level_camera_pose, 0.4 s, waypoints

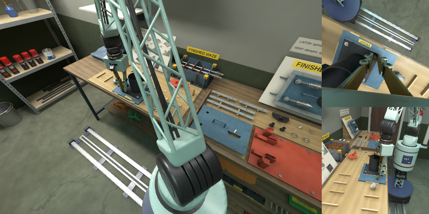R -267 620 744, 0 100 0, -96 0 27, 19. Base. Camera 678, 0 74 67, 100 0 0
R433655436500600500404500527019 B500500500

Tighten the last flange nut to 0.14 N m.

R433655436500600500404500527000
